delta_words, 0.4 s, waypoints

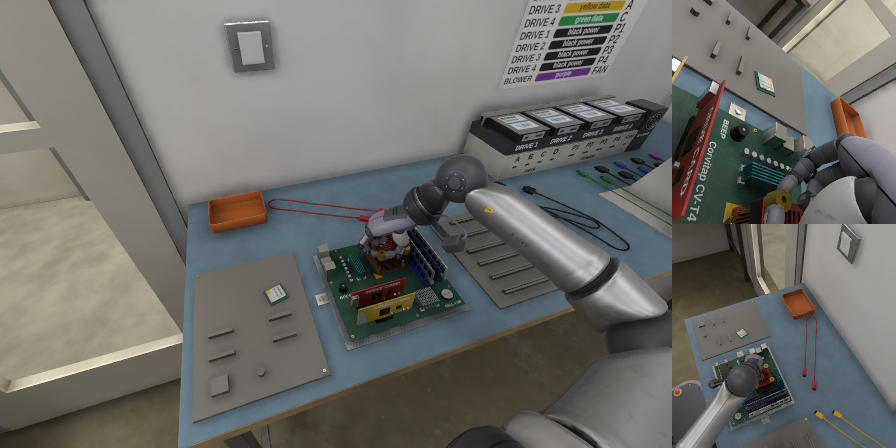R 82 419 374, 0 100 0, -98 0 21, 4, tips 15 27 89, 16 50 91, 6 37 59, -9 34 53. Base. Head -30 42. Camera 477, 0 67 74, 100 0 0

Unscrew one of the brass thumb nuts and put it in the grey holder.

R left 2 near 2 ccw 50 close 4t500508497i501491495m500500496r500500497 B500500500 E499500
